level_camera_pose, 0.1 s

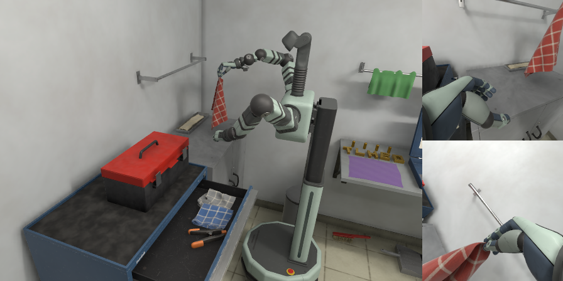R 61 412 1766, -54 84 -3, -84 -54 -3, 0, tips 10 34 106, 17 42 105, 3 42 106, -11 38 102. L 80 669 1411, 27 64 72, 94 -1 -35, 49, tips 12 -8 104, 18 -70 105, 3 -70 105, -10 -71 102. Base. Camera 1734, 1 44 90, 100 -2 0
R515603691446584497416446497000t500500500i500500500m500500500r500500500 L520667603527564572594499465049t500500500i500500500m500500500r500500500 B500500500

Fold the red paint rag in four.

R515603691446584491417446486000t505528488i500485494m501493496 Lt500499500i500501500
